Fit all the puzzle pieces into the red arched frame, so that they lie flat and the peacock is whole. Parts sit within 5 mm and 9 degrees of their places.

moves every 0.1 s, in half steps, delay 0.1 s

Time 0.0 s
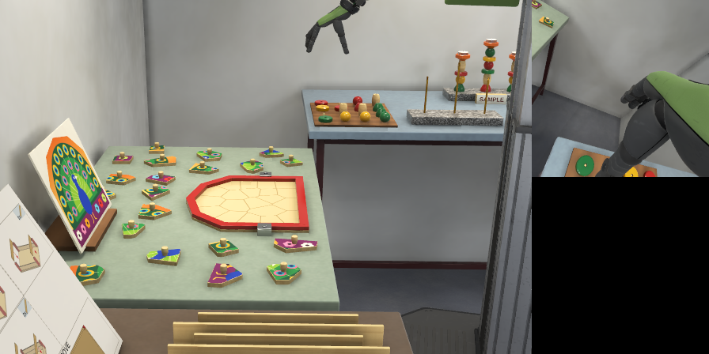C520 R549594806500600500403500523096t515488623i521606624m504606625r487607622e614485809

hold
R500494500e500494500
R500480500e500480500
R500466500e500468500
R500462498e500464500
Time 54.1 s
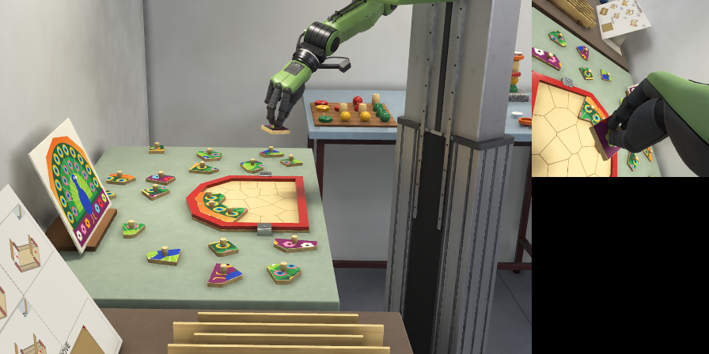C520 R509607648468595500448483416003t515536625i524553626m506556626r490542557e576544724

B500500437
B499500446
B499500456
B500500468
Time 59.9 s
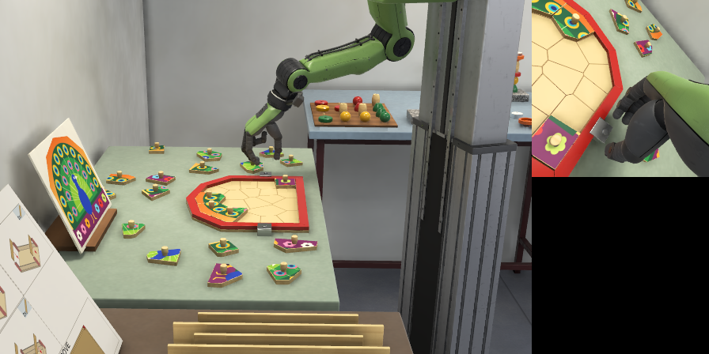C520 R501641679522597512402522500035t515521625i524572626m507572625r490540566e579570704

R456498549508566488500
R459498548508566490500
R461498546509566494500
R461498546511568495500
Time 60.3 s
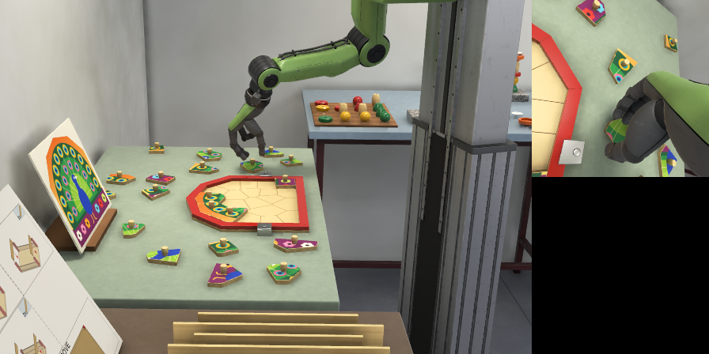C520 R492641689535594502417530547035t515521625i524572626m507572625r490540566e564574704

R463498545511568495500
R465498545514566497500
R465498545514566499500
R465498545516568500500
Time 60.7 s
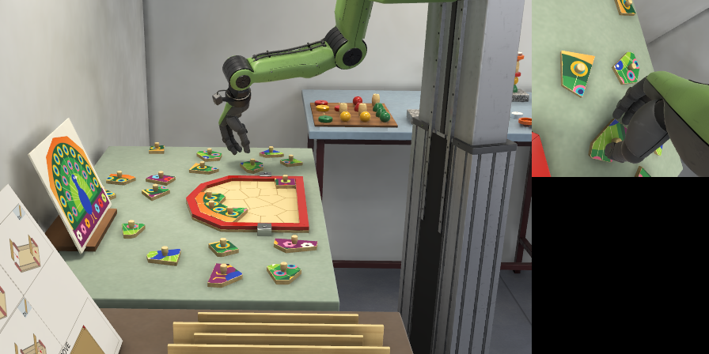C520 R484641698536593491452527584035t515521625i524572626m507572625r490540566e550575701

R467496544517566502500
R467496544517566504500
R467498544520564506500
R466498542521562510500
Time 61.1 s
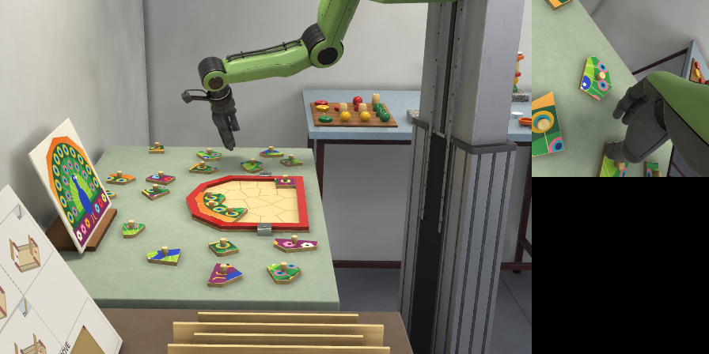C520 R476641706529595486499515599035t515521625i524572626m507572625r490540566e535573698

R468496542521562514500
R468496542522558518500
R470496541521554520500
R473498535519546520500
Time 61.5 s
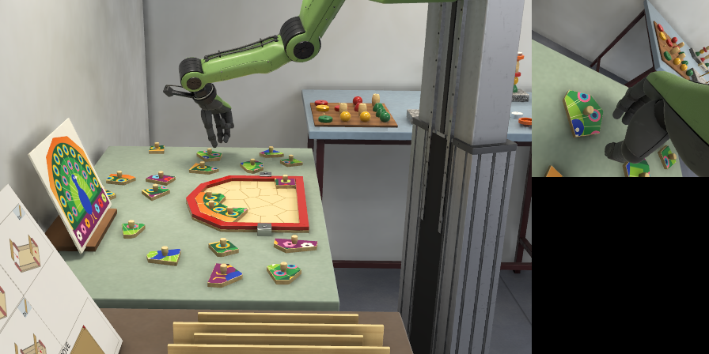C520 R468641715514599491543503590035t515521625i524572626m507572625r490540566e521569696

R477498528515536519500
R486498520509522512500
R494498510506510507500
R498498502503504503500
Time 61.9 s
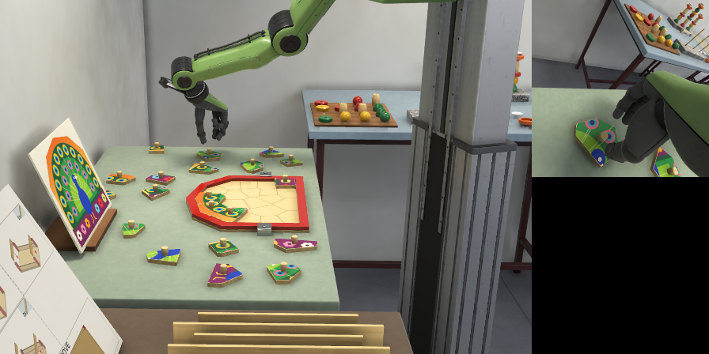C520 R463641722500600499566500575035t515521625i524572626m507572625r490540566e514565695

hold
R500500500
hold
R500502500t500506500i500495500m500496501
R500514500498500500500t500507500i500494500
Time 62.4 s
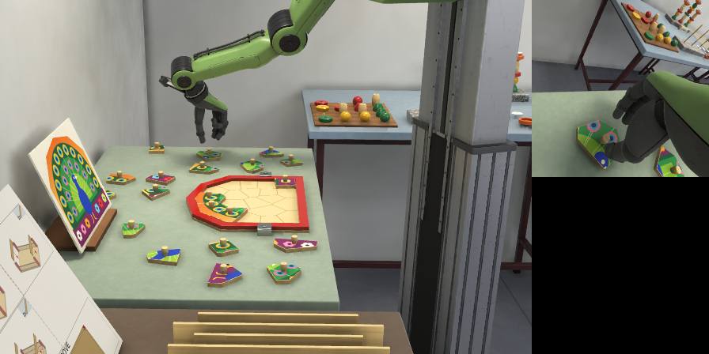C520 R463641722498600500567501574035t515521625i524572626m507572625r490540566e514565695

R500526500496500501500t500507500i500494500m500495500
R500530500496500501500t500506500i500494500m500494500
R500528500497500503500t500505500i500494500m500494500
R500522500t500506500i500494500m500494500
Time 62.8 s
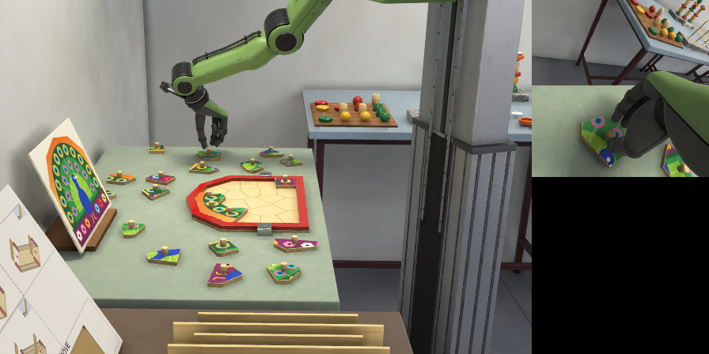C520 R462646723498600498567503574020t515530625i524564626m507565626r490540566e512564694

R500518500498500500500t500506499i500494499m500494499
R500510498498500500500t500506499i500494499m500494499
R500506498t500505500i500494500m500494500
Rt500499500i500501500m500495500
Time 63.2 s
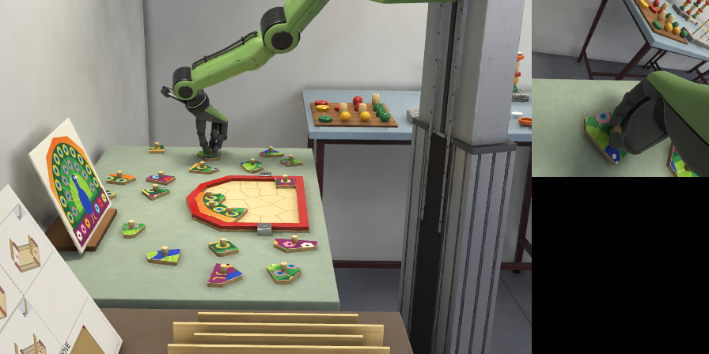C520 R462649722497600496567505574007t515536624i524557625m507558625r490540566e510563692

Rt500502499i499499499m500500499
Rt501508497i499498498m499499498r500500498
Rt500506498m499501499r500500497
Rm500499500
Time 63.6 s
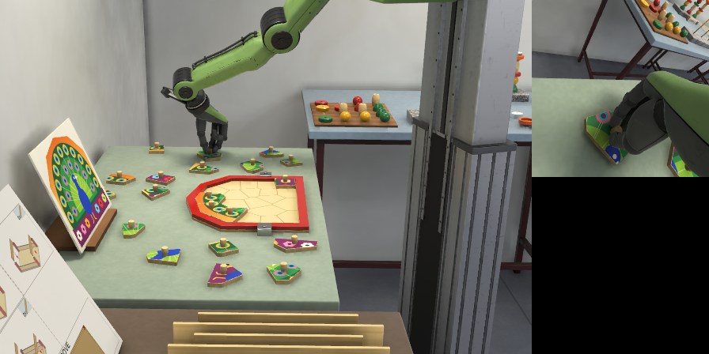C520 R462649722497600496567505574006t515536624i524557625m506557625r490540565e510563692

R500498500m500498500r500500497
R500486500502500498500
R500474500503500497500m500498499r500501498
R500460500505500497500t501505499r500501498
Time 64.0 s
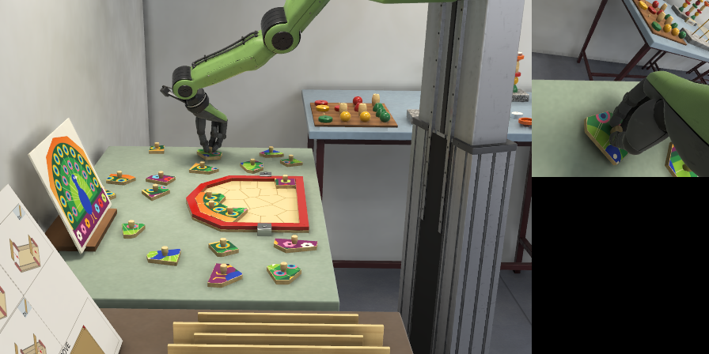C520 R462647722498600497567504574005t515536624i524557625m506557625r490540561e510563693

R502450498505498497500
R505454493503490495500m500498499
R510466490499482496500t500506498i499496499r500501499
R515482484495470497500m500497499
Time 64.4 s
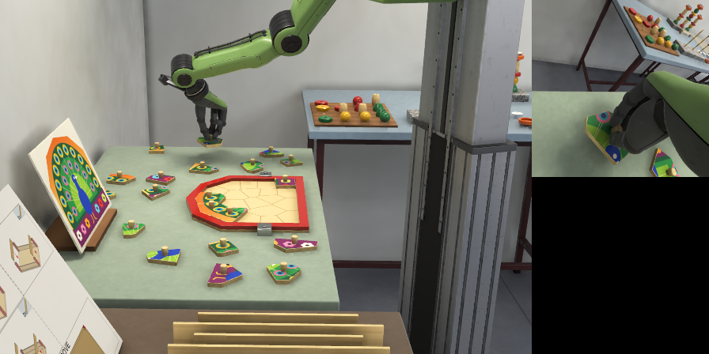C520 R463638722500600500563500577005t515537624i524557625m506557625r490541559e516565696

R520494479491458498500r500501498
R523500476490448502500
R525500474491440506500t501506498
R526500472491434506500
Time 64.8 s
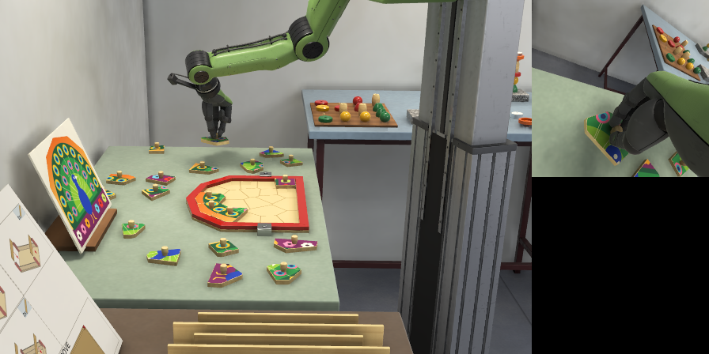C520 R468637717501600495534504594005t515537624i524557625m506557625r490543558e528570701

R526502470491432506500
R526502468491432506500
R528502467493434506500
R529502465495434503500
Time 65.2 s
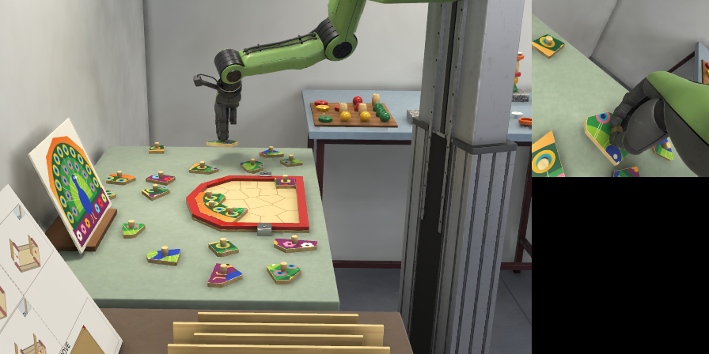C520 R473637711501599489484511598005t515537624i524557625m506557625r490543557e546570709

R529502465496434501500
R529500465498434500500
R531500462500434500500
R532502460500438502500
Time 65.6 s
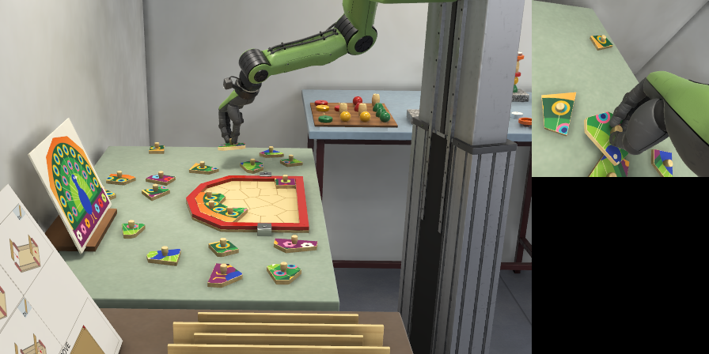C520 R480636704505599489439512578005t515537624i524557625m506557625r490543557e559568715

R532502460500440502500
R529504465502446502500
R526504470502456502500
R518504480502472502500
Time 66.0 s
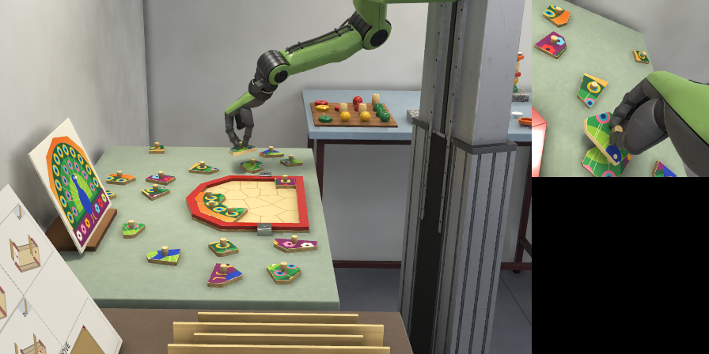C520 R486637696508600494412510547005t515537624i524557625m506557625r490543557e568564718

R510504490500486502500
R505504495
hold
R500500498500500500500
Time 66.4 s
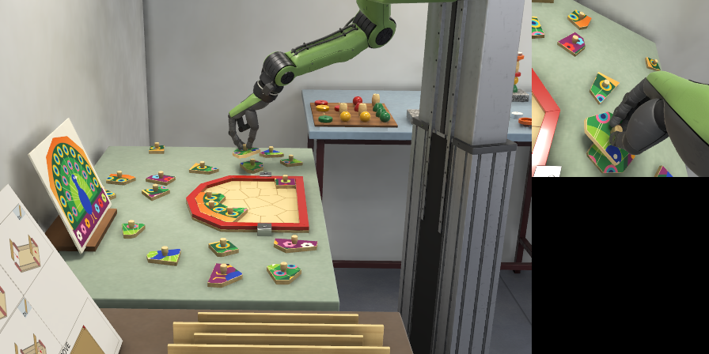C520 R488637694508600495408509537005t515537624i524557625m506557625r490543557e572564718

hold
B500500501
B500500508
B500500521
B500500536
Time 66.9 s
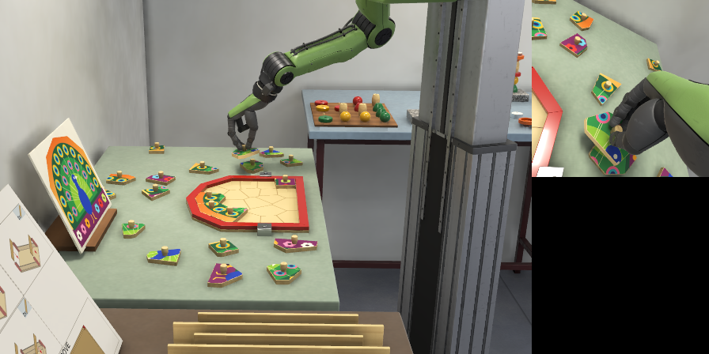C520 R487637693508600495407509536005t515537624i524557625m506557625r490543557e571564718

B500500549
R497500496 B500500560
B500500567
B500500572
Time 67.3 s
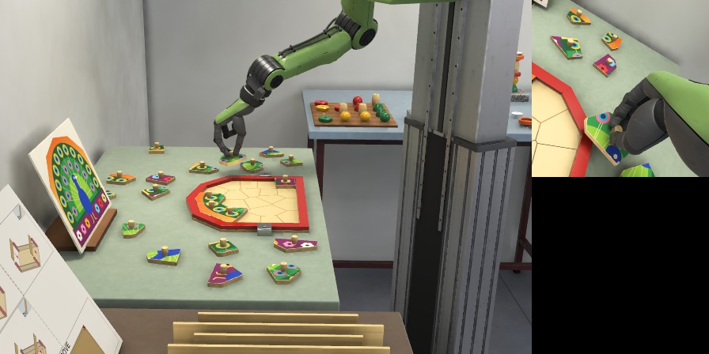C520 R479637676508600496403509521005t515537624i524557625m506557625r490543557e559564715

B500500573
B500500571
B500500566
B500500558
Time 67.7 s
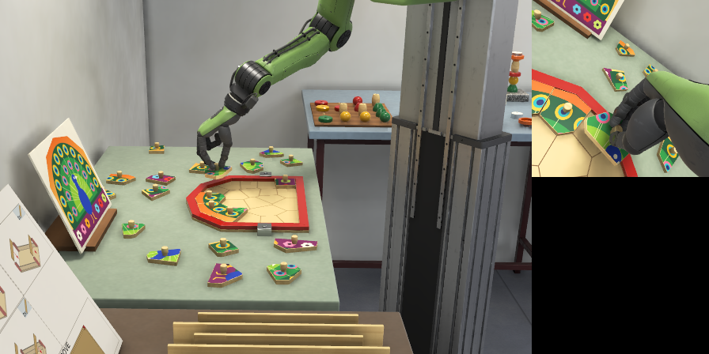C520 R472638652509600499400509500005t515537624i524557625m506557625r490543557e542564707

B500500546
B500500533
R501500502 B500500519
hold
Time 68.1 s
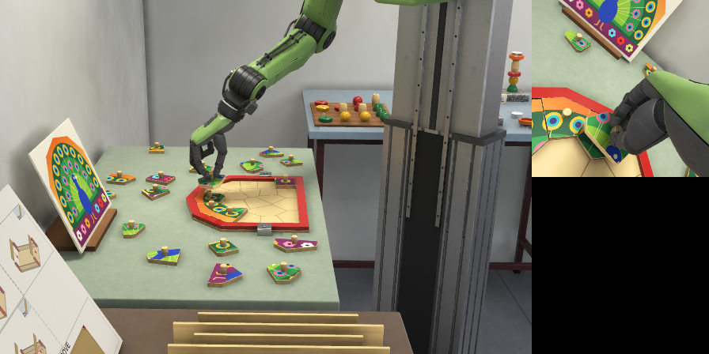C520 R470637637509600500401509487005t515537624i524557625m506557625r490543557e532564699

R501500502
hold
hold
hold
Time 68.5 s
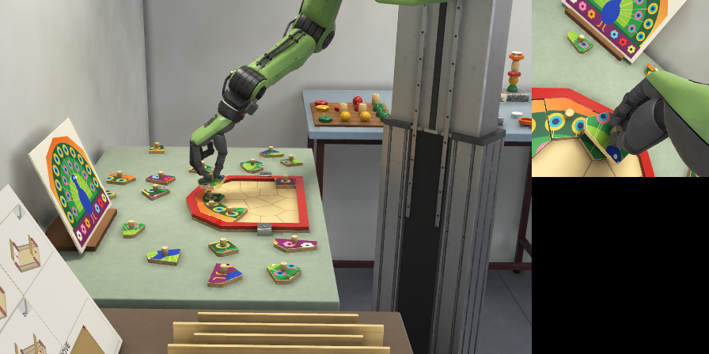C520 R470638637509600500401509487005t515537624i524557625m506557625r490543557e531564699

R505498497500496500500
R512496495499490502500
R526496489499476504500
R541496483498464506500
R553498478498456508500
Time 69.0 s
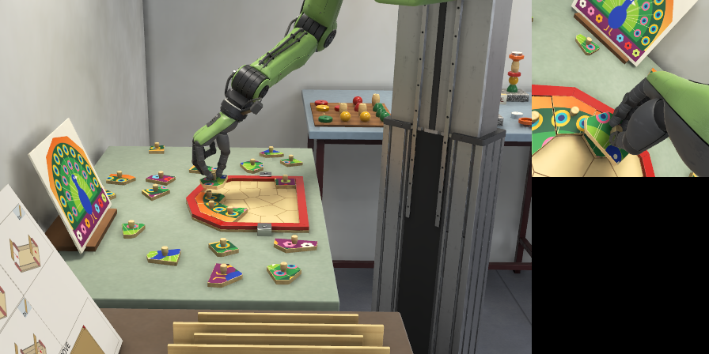C520 R473637636508600500403508478005t515537624i524557625m506557625r490543557e533563700

R556500475497454510500
R548510479497462510500
R534518485498476506500t500505499m500496498
R519526491499488502500
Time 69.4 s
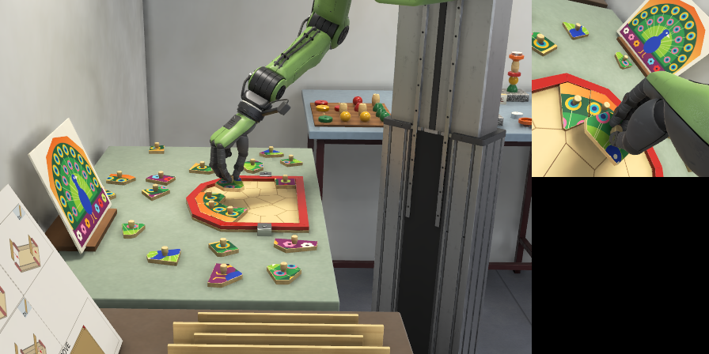C520 R483637632501600500414501449005t515537624i524557625m506557625r490543557e541562702

R509528497
R504524499i500498500m499498499
R502516501t500504499r500500501
R500508500r500499501
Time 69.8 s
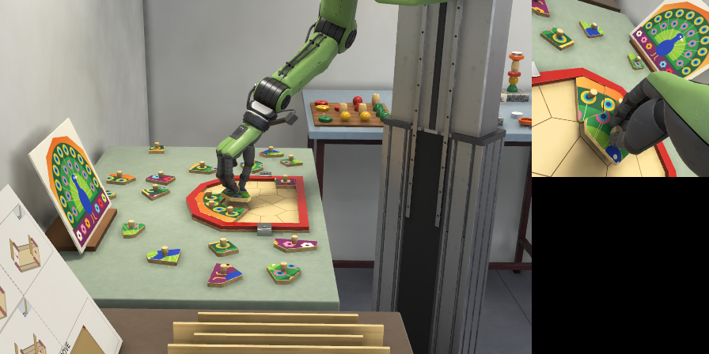C520 R485643631500600500417500444005t515536624i524557625m506556625r490543557e545565700

Rm500498499r500499502
hold
hold
R500502500496502501500
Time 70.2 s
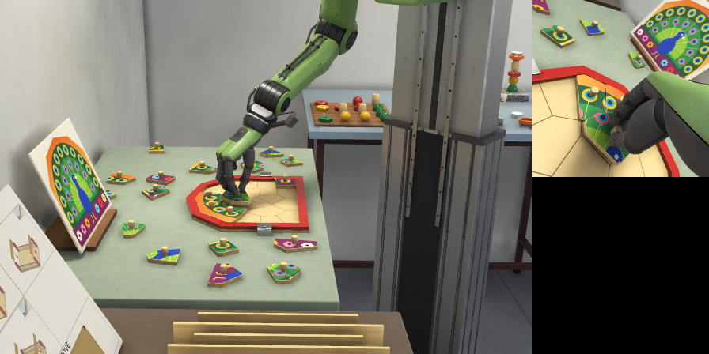C520 R485644631500600500417500445005t515536624i524557626m506556625r490542559e545565699

R499506502494504500500
R499508502496504499500
R500510500498502499500
R499510498
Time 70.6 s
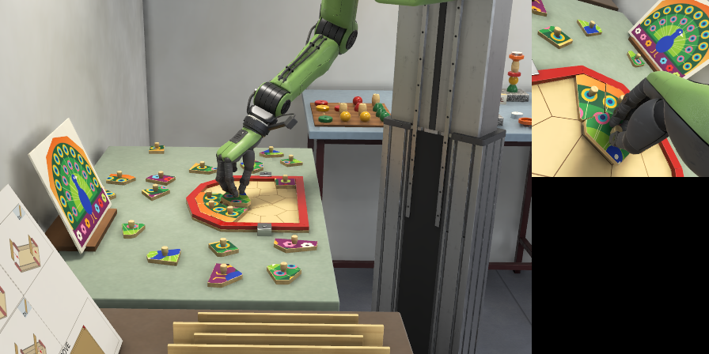C520 R485645631501600497416499446005t515536624i524557626m506556625r490542559e545565699

R497508497
R497508497
R498506499
R498504499
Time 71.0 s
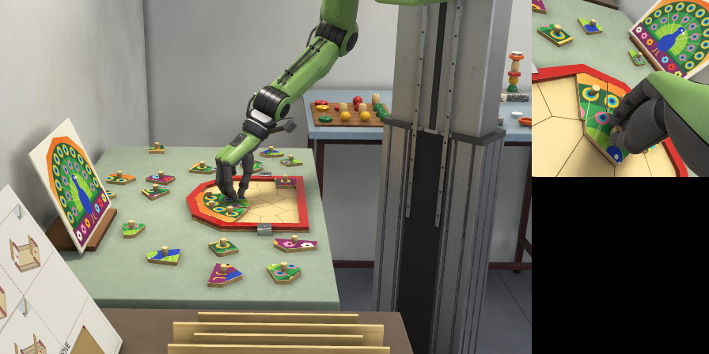C520 R485647630500600496416498446005t515536624i524557626m506556625r490542559e545566698

R500504500
R500502500
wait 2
R500502500t500502500m500499500
Rt499500500i500499500m500499500
Rt500499500i500502500m500502500
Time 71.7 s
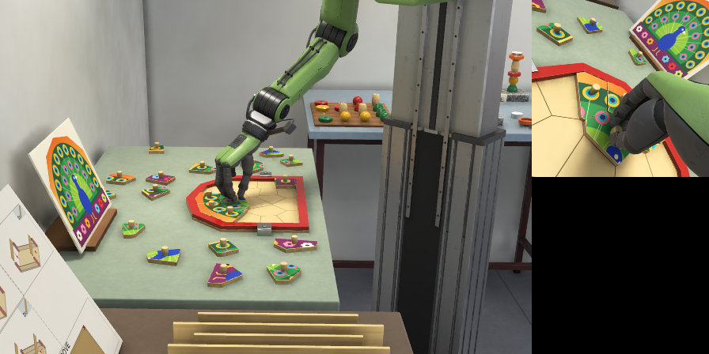C520 R485648630500600496416498446006t515536625i524556626m506556625r490542559e545566697

R500500500t500497500i500503500m500503500
R500490500t500496500i500505500m500505500
R500480500t500492500i500509500m500508500r500500502
R498470501t500489500i500513500m500512501r500499504
R490468505502502501500r500499505
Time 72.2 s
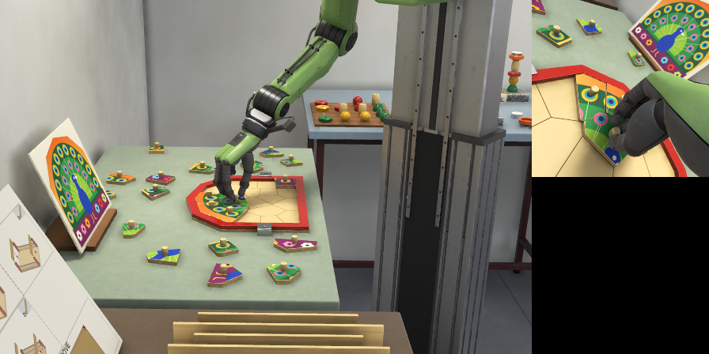C520 R485646630500600496416498447016t514531625i524562626m506562625r490542560e545566698

R470476516502508499500r500499504
R448486528505518497500i500501500m500502500
R420496542507528498500
R398498552507540498500t501499500r500500501
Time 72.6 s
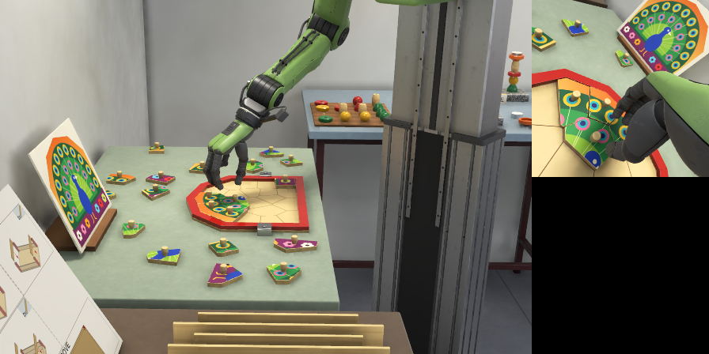C520 R479641634501600498412500452034t514523625i524572626m506571626r490540565e539563702

R387500562506550500500m500501500
R384498563506556502500
R387496562503560503500
R392496559500562506500
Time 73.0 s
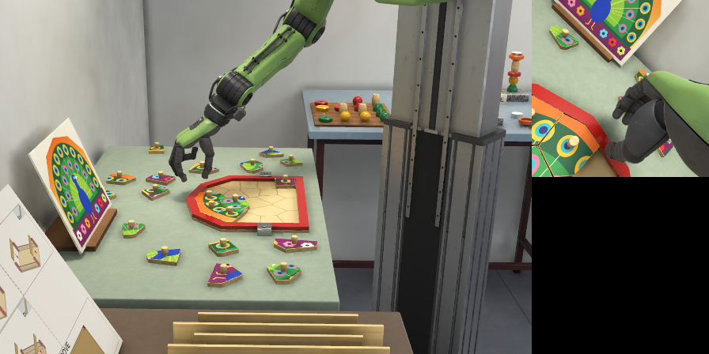C520 R456641646502600502401502485035t515522625i524572626m506572626r490540566e523561701

R401496557498564506500
R406496555498564508500
R409496552495566509500
R414496549493568508500
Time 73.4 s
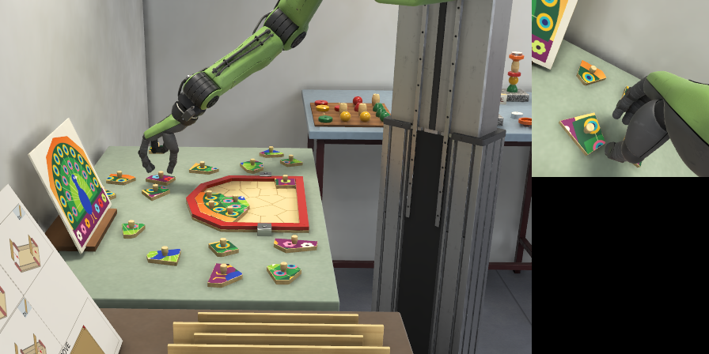C520 R435641658498600501405498532035t515522625i524572626m506572626r490540566e512562693

R421496547493566508500
R428496545493564508500
R440496540491556508500
R453496532492546506500
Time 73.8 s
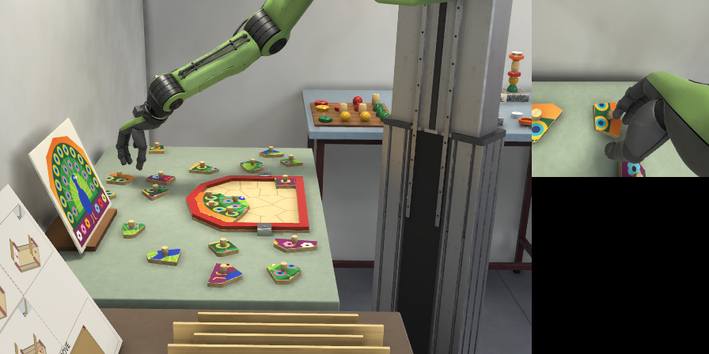C520 R417641668492600497432497573035t515522625i524572626m506572626r490540566e500563680

R470496522494530505500
R486494512497516503500
R496496507
hold
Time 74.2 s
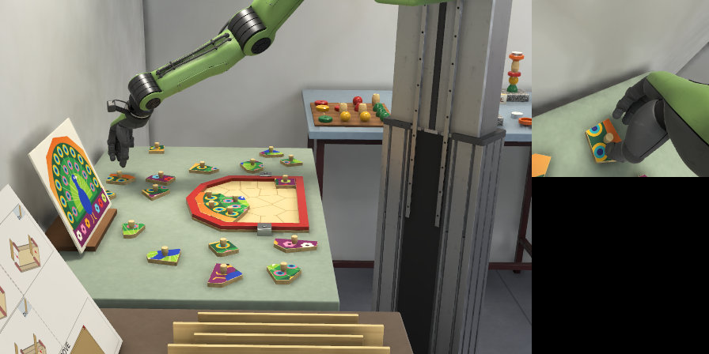C520 R410641672488599495451499587035t515522625i524572626m506572626r490540566e493561672

hold
hold
R502512501498500499500t500505500i500495500m500495500
R502526501496500499500t500506500i500494500m500494500
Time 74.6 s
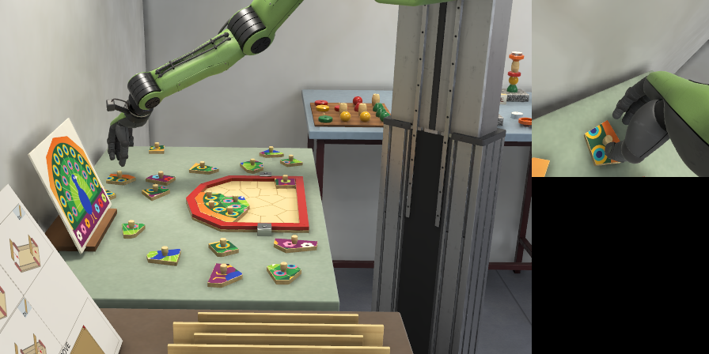C520 R410641673488599495452499588035t515522625i524571626m506572626r490540566e493561672

R500532500494500498500t500506500i500494500m500494500
R498528499494498498500t500505500i500494500m500494500
R500524500t500505500i500494500m500494500
R502518501496500499500t500505500i500494500m500494500
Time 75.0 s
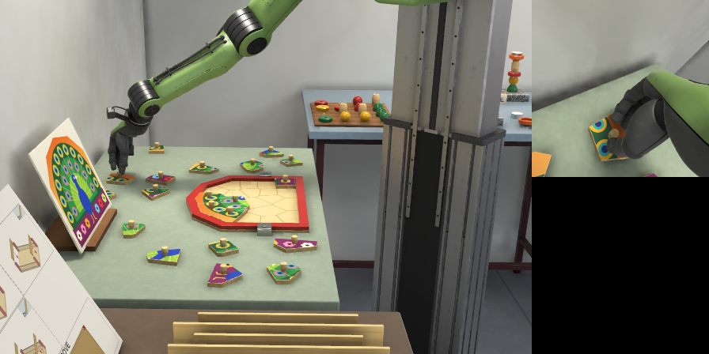C520 R409647673489599491451503587020t515529625i524564626m506564626r490540566e491561667

R502510501t500505500i500493500m500494500
R500504500t500505500i500493500m500494500
Rt499505500i499493500m500494500
Ri499494499m500494499
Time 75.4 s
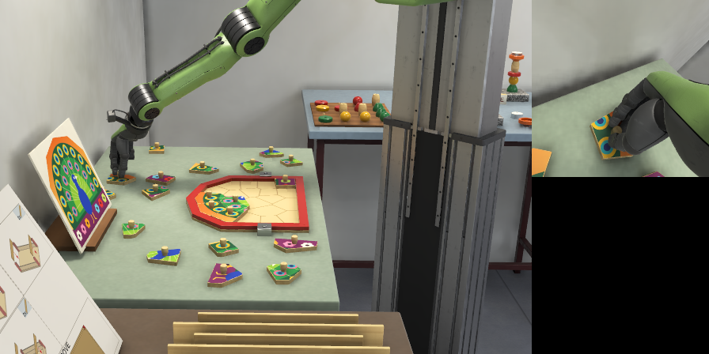C520 R410649673490599489451504587007t515534625i524556626m506557626r490540566e489560664

Rt500503499i499497499m500498499
Rt501508497i499496498m500497498r500500499
Rt501510497i499496498r500500497
R500498500m500497498
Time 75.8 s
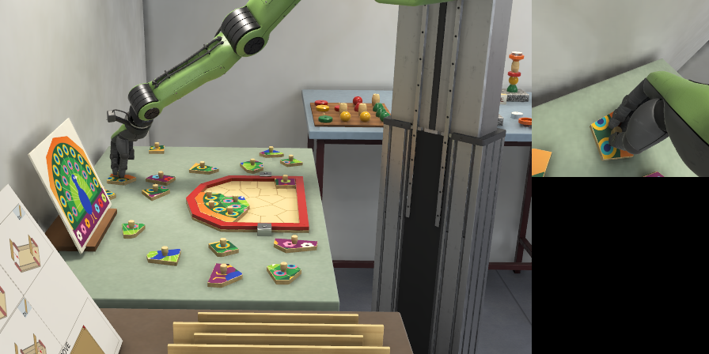C520 R410649673490599489451504587005t515535625i524554626m506555626r490540565e489560664

R500488500502500499500i499495498r500500497
R500474500506500500500m500496498r500500497
R500460500508500502500
R504454499507500504500r500500497
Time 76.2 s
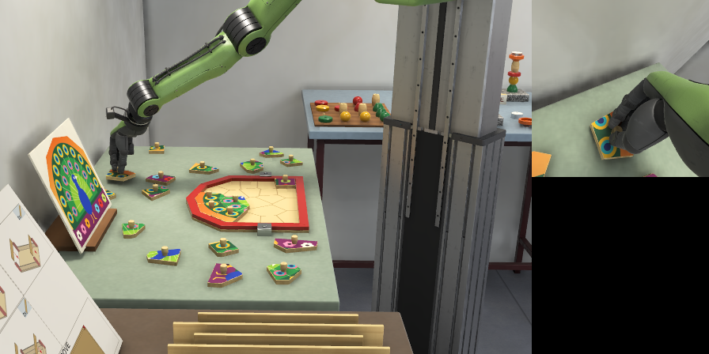C520 R410646673490599492451502587004t515536625i524554626m506556626r490540561e490561666

R512456495507492504500
R521464492510482503500
R536480486508470500500r500501498
R550492482506456500500
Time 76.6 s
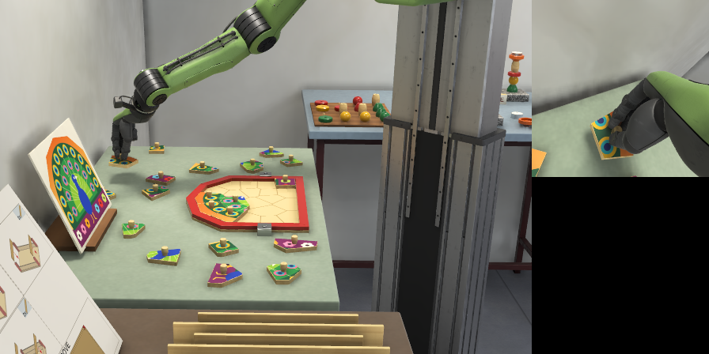C520 R413637672487599498444494582004t515536625i524554626m506556626r490540559e496561677

R563500478507444498500
R575502475506436495500
R580502470504434495500
R583504469502434492500
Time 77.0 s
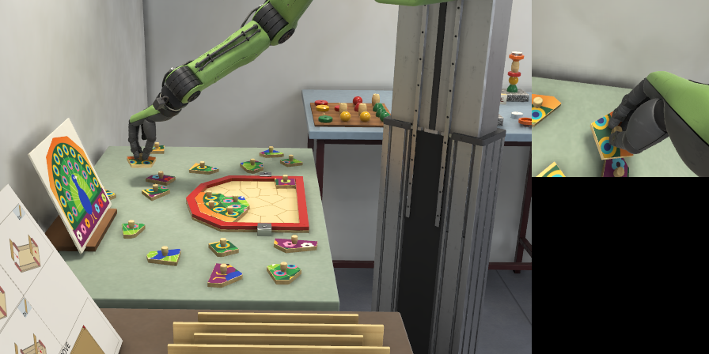C520 R427636668490599498415492552004t515536625i524554626m506556626r490541558e506559693

R587504468502436492500
R592504467500438492500
R598504465499438491500
R602504467496440493500
